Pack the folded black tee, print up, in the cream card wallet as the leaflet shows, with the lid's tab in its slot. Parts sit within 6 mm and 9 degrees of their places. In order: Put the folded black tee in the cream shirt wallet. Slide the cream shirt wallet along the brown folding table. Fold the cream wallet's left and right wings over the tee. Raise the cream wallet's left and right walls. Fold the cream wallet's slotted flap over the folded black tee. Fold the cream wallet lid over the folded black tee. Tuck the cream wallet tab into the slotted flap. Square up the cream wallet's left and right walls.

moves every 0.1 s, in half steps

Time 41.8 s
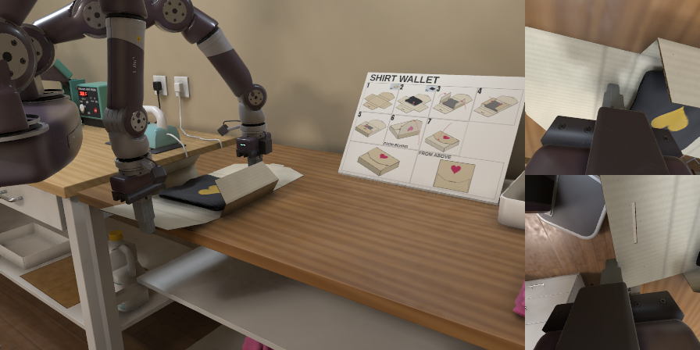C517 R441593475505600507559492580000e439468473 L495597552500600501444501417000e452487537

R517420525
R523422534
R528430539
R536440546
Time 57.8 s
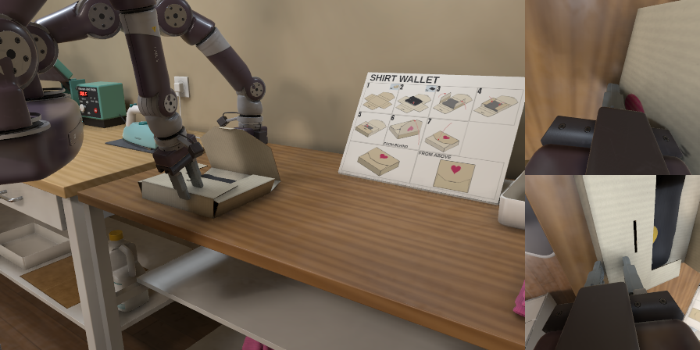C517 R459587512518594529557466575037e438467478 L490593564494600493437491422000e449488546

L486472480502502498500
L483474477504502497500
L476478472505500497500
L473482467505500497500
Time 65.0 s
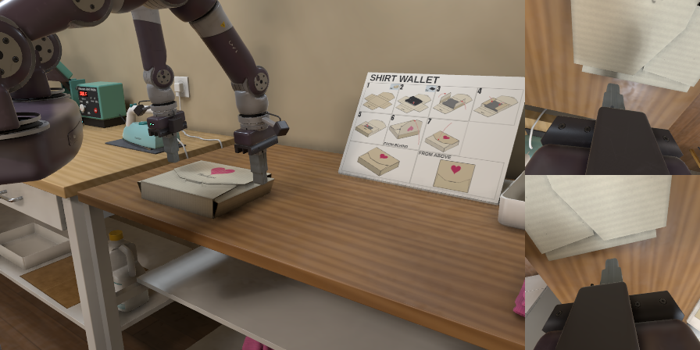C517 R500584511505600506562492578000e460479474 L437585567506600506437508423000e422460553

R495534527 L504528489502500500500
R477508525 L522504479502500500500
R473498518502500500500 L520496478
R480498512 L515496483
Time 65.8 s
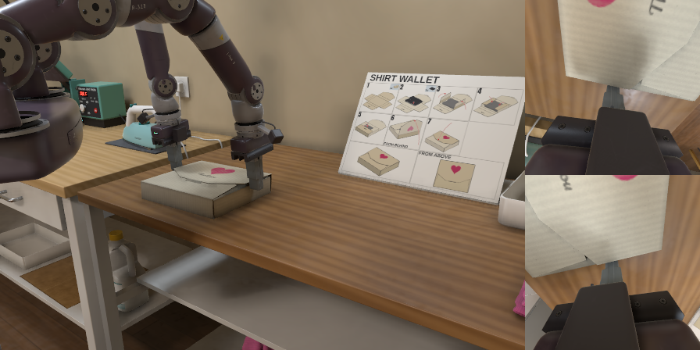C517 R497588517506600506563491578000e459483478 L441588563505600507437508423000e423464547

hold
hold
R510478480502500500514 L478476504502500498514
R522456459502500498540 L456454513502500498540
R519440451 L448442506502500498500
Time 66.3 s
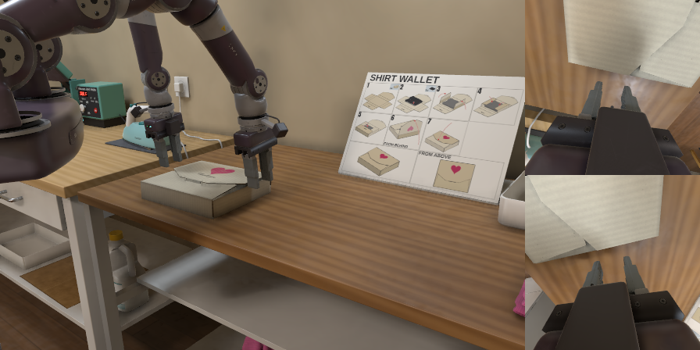C517 R500582512507599507562490577040e459478475 L436582565506600507437510423040e419459548

R503440454502500498527 L454440495502500498530
R499438455502500498500 L457440488504500497500
R497440456501500496527 L458442486504500499527
R497440456501500496500 L458442486504500499500
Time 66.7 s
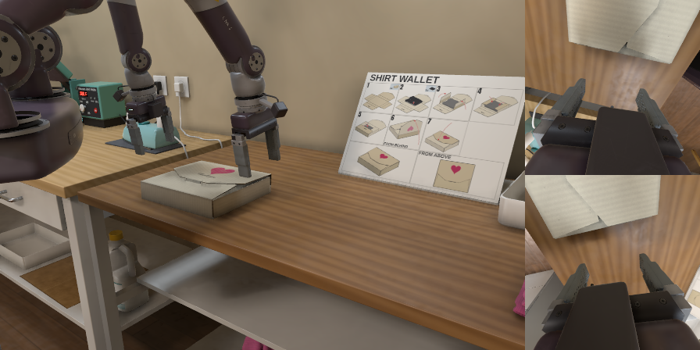C517 R499570503510599509562487577094e458465468 L427570563508599510438513423094e410448544

R496444460502500498500 L461444488
R497464474 L474464493502500500500
L491488498500500500500
L500498500
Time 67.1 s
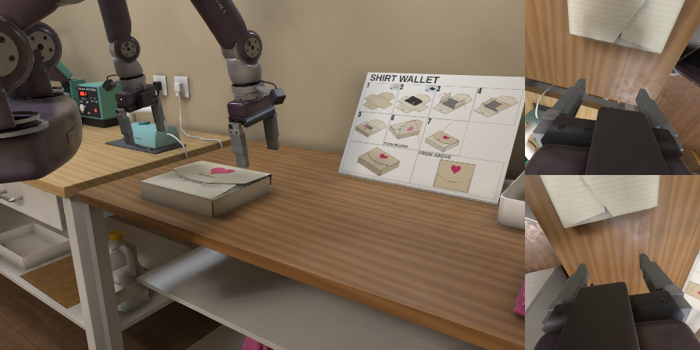C517 R499564499510599510562486577094e456458464 L423564562509599511438514423094e404441541

hold
R500498498
hold
hold
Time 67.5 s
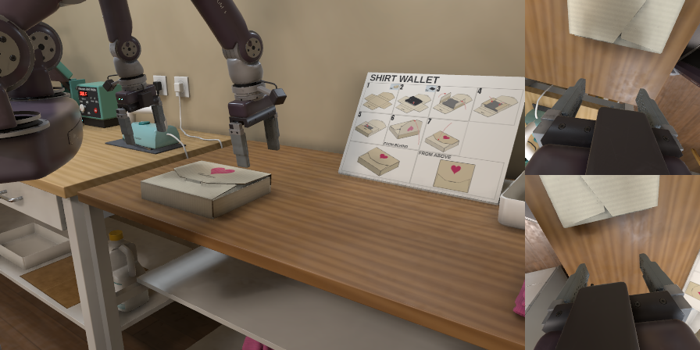C517 R499564499510599509562487577094e456458464 L423564562509599511438514423094e405441541

R497496496
hold
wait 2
L497498496
hold
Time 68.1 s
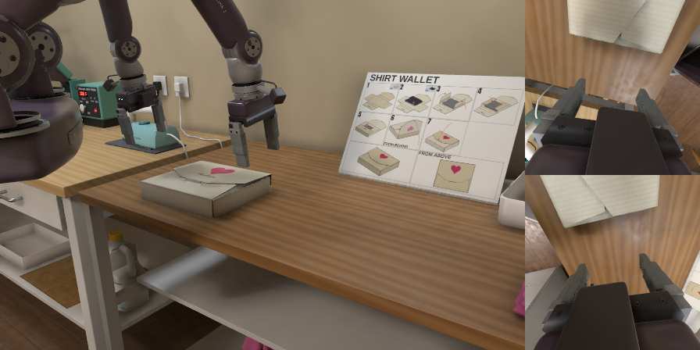C517 R499564499510599509562487577094e456457464 L423564562509599511438514423094e405441541

hold
hold
hold
hold
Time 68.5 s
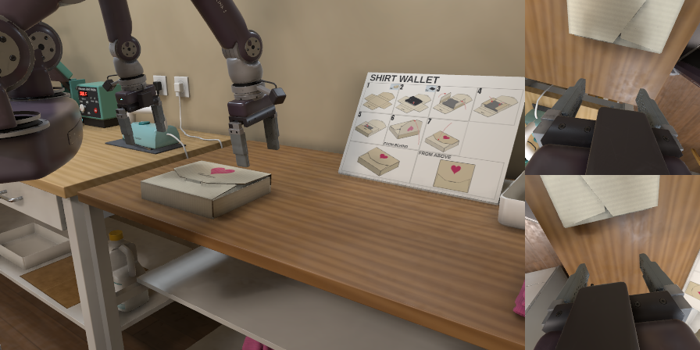C517 R499564499510599509562487577094e456457464 L423564562509599511438514423094e405441541

hold
hold
hold
hold
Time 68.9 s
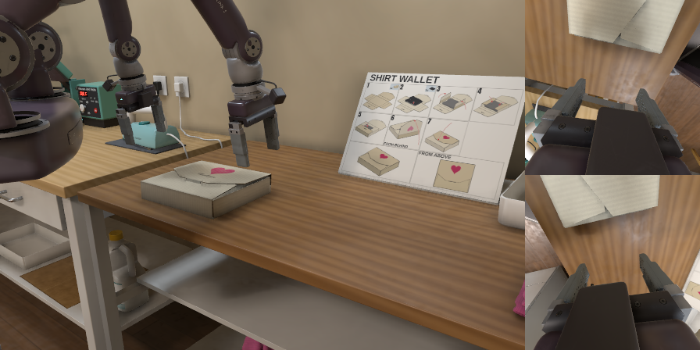C517 R499564499510599509562487577094e456457464 L423564562509599511438514423094e405441541

done
